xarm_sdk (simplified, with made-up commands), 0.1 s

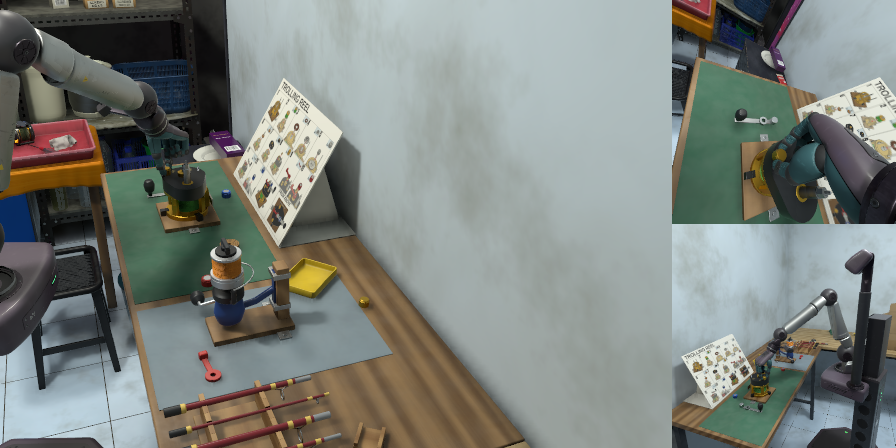R 324 438 127, 1 1 -100, 27 96 1, 6, tips 15 32 124, 16 62 127, 6 44 69, -10 41 63, -21 41 57. Base. Camera 639 -1053 794, 5 88 -48, 100 -5 3
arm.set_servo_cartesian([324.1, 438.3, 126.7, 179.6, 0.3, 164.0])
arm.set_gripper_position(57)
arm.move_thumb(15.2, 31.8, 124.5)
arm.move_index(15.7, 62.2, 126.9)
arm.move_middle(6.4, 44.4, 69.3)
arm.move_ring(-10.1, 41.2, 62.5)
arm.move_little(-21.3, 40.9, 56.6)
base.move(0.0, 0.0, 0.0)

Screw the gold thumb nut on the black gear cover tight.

arm.set_servo_cartesian([323.9, 438.2, 126.6, 179.6, 0.3, 164.0])
arm.set_gripper_position(110)
arm.move_thumb(16.2, 26.8, 123.5)
arm.move_index(14.7, 66.2, 125.9)
arm.move_middle(6.4, 44.3, 68.5)
arm.move_ring(-10.1, 41.2, 62.2)
arm.move_little(-21.2, 40.9, 56.2)
